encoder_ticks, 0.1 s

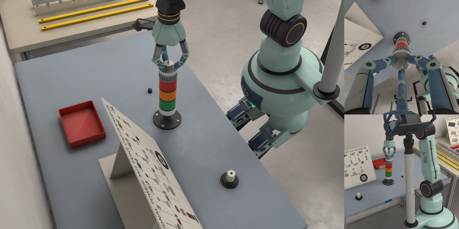R joints -8 3 95 -1 71 163, 425 56 1034, -1 0 -100, -91 -42 0, 33, tips 0 -25 147, 22 12 147, -21 12 147. Torso joints 166. Base. Camera 768 804 1712, -29 -61 -74, -91 41 2
1960,2086,3133,2033,2851,3907,33,0,-25,147,22,12,147,-21,12,147,166,0,0,2048

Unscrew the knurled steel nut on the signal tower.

1960,2086,3134,2034,2851,3903,10,0,-18,147,17,9,147,-16,9,147,166,0,0,2048
